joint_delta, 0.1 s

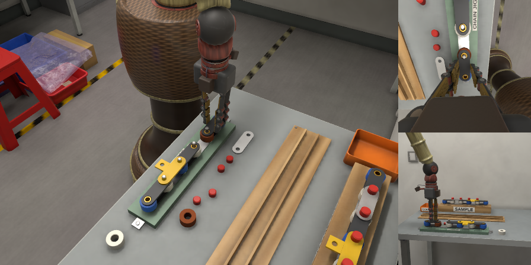R joints 55 15 40 99 0 26 46, 310 -397 847, 0 0 -100, -98 19 0, 29. Torso joints 235. Base. Camera 531 -1027 1481, -27 64 -72, 93 37 -1

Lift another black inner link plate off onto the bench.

R501498499501500503499489 B500500500
